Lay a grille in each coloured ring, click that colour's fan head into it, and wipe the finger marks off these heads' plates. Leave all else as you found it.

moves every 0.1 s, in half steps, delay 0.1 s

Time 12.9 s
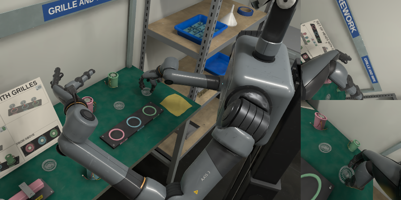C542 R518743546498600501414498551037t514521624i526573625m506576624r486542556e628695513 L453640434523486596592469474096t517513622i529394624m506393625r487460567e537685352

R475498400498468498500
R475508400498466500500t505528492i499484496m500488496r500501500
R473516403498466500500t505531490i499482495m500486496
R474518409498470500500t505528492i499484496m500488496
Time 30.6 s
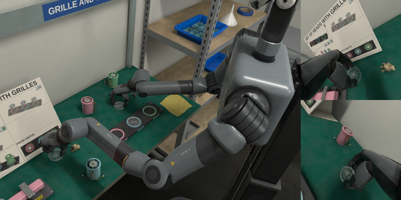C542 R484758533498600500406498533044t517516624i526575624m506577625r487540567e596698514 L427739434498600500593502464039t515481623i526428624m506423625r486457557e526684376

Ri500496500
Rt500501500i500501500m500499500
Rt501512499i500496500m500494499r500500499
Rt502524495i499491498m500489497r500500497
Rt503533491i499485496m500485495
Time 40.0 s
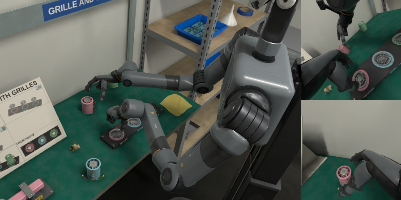C542 R453737524459579455427501568090t517494624i528600625m506600624r487540567e579695510 L486741481498600503566503425053t517488623i527418624m506419625r487460566e541694380

R500500500 L498494500
hold
hold
R488516500t500503500i500497500m500497500
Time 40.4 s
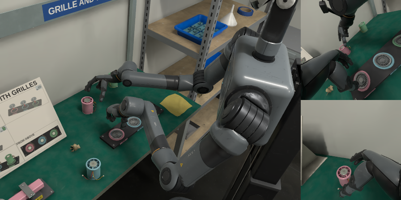C542 R453737524459579455427500568090t517494624i528600625m506600624r487540567e579695510 L485740481498600502566503425053t517488623i527418624m506419625r487460566e540694380

R475532497t500505500i499495500m500494500
R470542490t500505500i500495500e465486494
R472544485t500504500i500495500m500495500e466484502
R480538486i500498500m500498500e472486500
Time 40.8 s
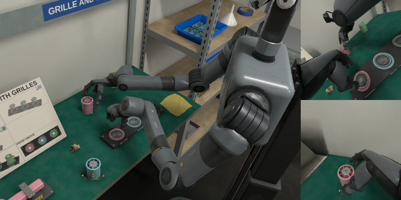C542 R447746522459579455427501568078t517499624i528594625m506594624r487540567e572692509 L485740481498600502566503425053t517488623i527418624m506419625r487460566e540694380

R489530489t500512501i500494501m500494500r500500498e480490499
R495516493t500502500i500499500m500498500r500500499
Rt500509500i500495500m500495500r500500498
R500500500t500496499i500502499m500502500r500500501
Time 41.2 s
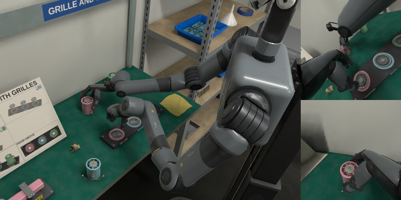C542 R446750520459579455427500568068t517506624i527590625m506590624r487540566e569690509 L486740481498600502566503425053t517488623i527418624m506419625r487460566e540694380

hold
Rt500500499i500498500m500497500
Rt500504500i499494500
Rt500506500m500495500
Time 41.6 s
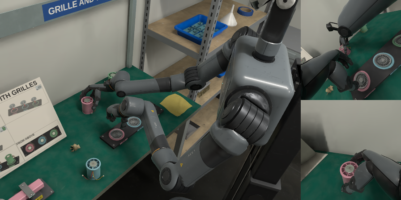C542 R446750521459579455427500568065t517506623i527588625m506588624r487540567e569690509 L485740481498600502566503425053t517488623i527418624m506419625r487460566e540694380

Rt500506500i499495500m500495500
Ri499495500m500495500
Rt500504500i499495500m500495500
Rt500504500i500495500m500495500
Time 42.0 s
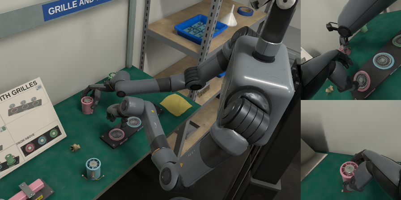C542 R446750521459579455427500568054t517512623i527582625m506582624r487540567e569690509 L485740481498600502566503425053t517488623i527418624m506419625r487460566e540694380

Rt500504500i500501500m500495500
Rt500499500i500499500m500500501
Rt500513499i499493500m500495499r500500499
Rt502527495i499486498m500488497r500500497
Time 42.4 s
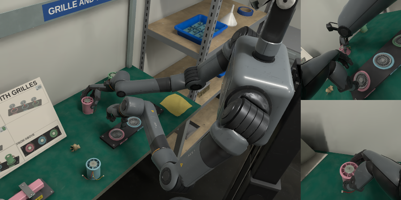C542 R446750521459579455427500568051t517513623i527580625m506580625r487540567e569690509 L486740481498600502566503425053t517488623i527418624m506419625r487460566e540694380

Rt503537491i499482497m500482495
Ri499482497r500500497
Rt503537490i498480497m500481495r500500497
Ri498480496r500500497
Rr500500497
